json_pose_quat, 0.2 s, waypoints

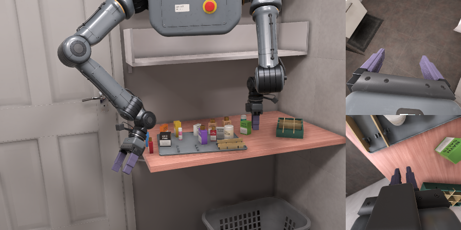R 258 -248 80, 0 0 -100, 100 8 0, 18. L -204 271 53, -59 33 -74, 70 67 -26, 94. Base. Camera -1236 -111 536, 95 17 -25, 16 -99 -4
{"right": {"position": [0.258, -0.248, 0.080], "rotation": [0.003, 0.677, 0.736, 0.000], "gripper": 0.018}, "left": {"position": [-0.204, 0.271, 0.053], "rotation": [0.362, -0.406, -0.839, -0.023], "gripper": 0.094}, "base": [0.000, 0.000, 0.000]}

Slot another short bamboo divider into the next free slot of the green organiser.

{"right": {"position": [0.221, -0.210, 0.080], "rotation": [0.001, 0.654, 0.756, 0.001]}}
